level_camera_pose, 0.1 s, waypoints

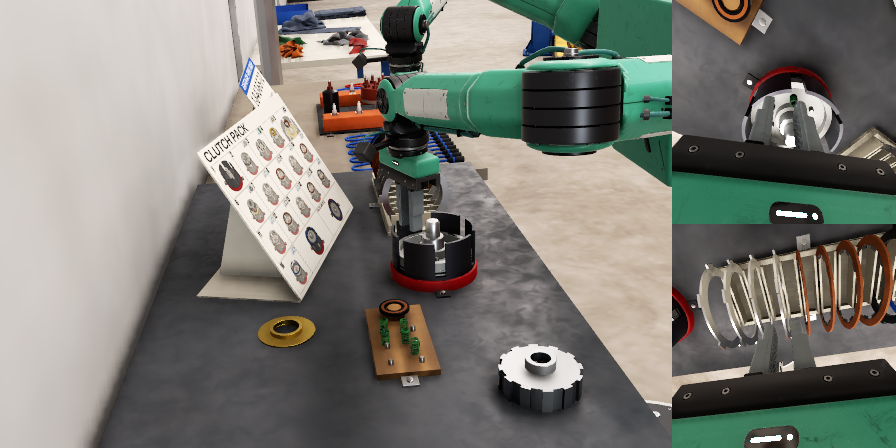R 120 403 1438, 1 100 -1, -4 1 100, 16. L 91 466 1097, 0 100 0, -47 0 88, 22. Camera 1450, -3 39 92, 100 7 0
R530601609501600499496501600016 L523617524500600500453500588022

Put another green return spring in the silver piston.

R530601609500600500495500600016 L514624501501600500480500598022
